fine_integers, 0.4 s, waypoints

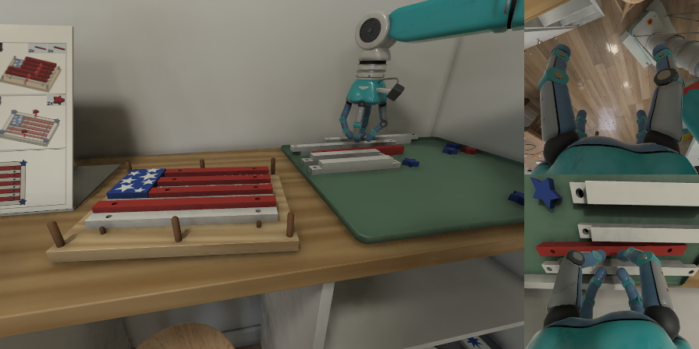R 443 -582 55, 1 -1 -100, 95 32 0, 26, tips 0 -20 123, 19 0 123, 0 20 123, -19 0 123. L 332 249 203, 0 0 -100, 0 -100 0, 126, tips 0 73 123, 73 0 123, 0 -73 123, -73 0 123. Base. Head -38 24. Camera 150 -57 201, 72 -56 -41, -62 -79 0
44302,-58239,5510,18226,25487,-27,2625,0,-1999,12311,1950,0,12302,0,1966,12294,-1936,0,12303,33236,24852,20265,-31411,-6,33,12610,0,7273,12312,7280,0,12308,0,-7280,12308,-7278,0,12309,0,0,0,-6625,4203

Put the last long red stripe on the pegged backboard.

43771,-58022,4387,18231,25484,-24,869,0,-1355,12146,1168,0,12089,0,1191,12081,-1203,0,12091,33243,24854,20263,-31410,-12,23,12610,0,7274,12311,7282,0,12307,0,-7282,12307,-7281,0,12307,4,-8,-7,-6619,4204
